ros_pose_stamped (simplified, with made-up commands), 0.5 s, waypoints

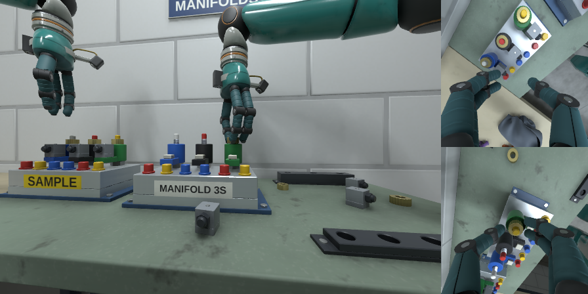R 505 15 129, 0 1 -100, -90 -43 0, 31, tips 0 -25 145, 12 24 146, -12 24 147. L 463 397 194, 1 0 -100, -77 -63 -1, 45, tips 0 31 145, 12 -31 147, -12 -31 146. Base. Head 6 0. Camera 183 9 105, 99 10 0, 10 -99 0
right_pose: {position: {x: 0.5055, y: 0.0147, z: 0.1291}, orientation: {x: -0.846, y: 0.534, z: 0.003, w: 0.004}}
right_gripper: {position: 0.0315}
right_thumb: {thumb_x: 0.0000, thumb_y: -0.0247, thumb_z: 0.1454}
right_index: {index_x: 0.0115, index_y: 0.0237, index_z: 0.1461}
right_middle: {middle_x: -0.0115, middle_y: 0.0240, middle_z: 0.1465}
left_pose: {position: {x: 0.4628, y: 0.3970, z: 0.1937}, orientation: {x: -0.904, y: 0.428, z: -0.005, w: 0.000}}
left_gripper: {position: 0.0449}
left_thumb: {thumb_x: 0.0000, thumb_y: 0.0313, thumb_z: 0.1451}
left_index: {index_x: 0.0115, index_y: -0.0307, index_z: 0.1466}
left_middle: {middle_x: -0.0115, middle_y: -0.0307, middle_z: 0.1463}
base: {forward: 0.0000, left: 0.0000, turn_left: 0.000}
head: {pan: 0.103, tilt: 0.002}

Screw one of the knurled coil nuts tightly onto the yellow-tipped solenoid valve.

right_pose: {position: {x: 0.5051, y: 0.0159, z: 0.1288}, orientation: {x: -0.962, y: 0.274, z: 0.000, w: 0.004}}
right_gripper: {position: 0.0149}
right_thumb: {thumb_x: 0.0000, thumb_y: -0.0153, thumb_z: 0.1453}
right_index: {index_x: 0.0115, index_y: 0.0165, index_z: 0.1461}
right_middle: {middle_x: -0.0115, middle_y: 0.0149, middle_z: 0.1465}
left_pose: {position: {x: 0.4628, y: 0.3973, z: 0.1938}, orientation: {x: -0.904, y: 0.428, z: -0.005, w: 0.000}}
left_gripper: {position: 0.0454}
left_thumb: {thumb_x: 0.0000, thumb_y: 0.0320, thumb_z: 0.1452}
left_index: {index_x: 0.0115, index_y: -0.0308, index_z: 0.1465}
left_middle: {middle_x: -0.0115, middle_y: -0.0303, middle_z: 0.1464}
base: {forward: 0.0001, left: 0.0000, turn_left: 0.000}
head: {pan: 0.103, tilt: 0.000}
